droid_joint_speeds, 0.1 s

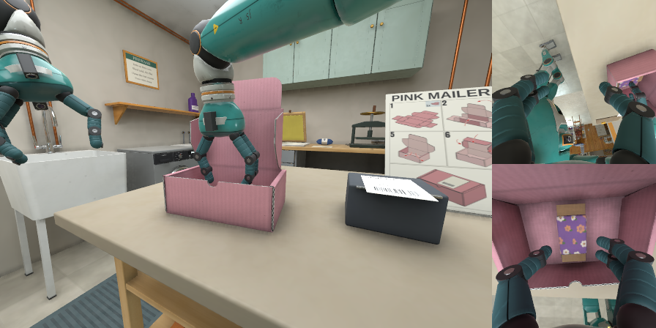R joints 121 -7 -72 38 -96 89 -25, 492 229 69, 15 -1 -99, 9 -100 2, 67, tips 0 -43 145, 12 41 146, -12 41 146. L joints 71 129 -65 110 -38 75 -25, 321 445 139, 1 -42 -91, 94 -30 14, 77, tips 0 48 145, 12 -46 147, -12 -47 146. Torso joints 429. Base. Head 26 10. Camera 187 40 161, 89 43 -17, 43 -90 0

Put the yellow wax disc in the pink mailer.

[0.09, 0.57, 0.13, 1.04, 0.14, 0.30, 0.51, 0.45, 0.000, 0.000, 0.000, 0.000, 0.000, 0.000, 0.000, 0.000, 0.000, 0.00, 0.00, 0.00, 0.00, 0.00, 0.00, 0.00, 0.39, 0.000, 0.000, 0.000, 0.000, 0.000, 0.000, 0.000, 0.000, 0.000, 0.000, 0.000, 0.000, 0.00, 0.00, 0.00]
